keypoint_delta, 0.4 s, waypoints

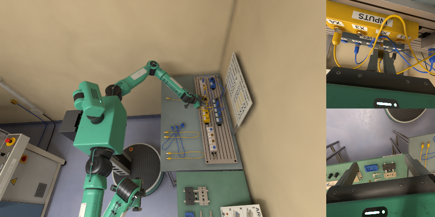R -229 925 97, 0 100 0, 0 0 100, 110. L 215 1197 804, 77 64 2, -3 1 100, 13. Base. Camera 1298, -10 83 55, 99 12 0

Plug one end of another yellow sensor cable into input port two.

R501500501499499499499501499 L493507495502498489502498515 B500500500
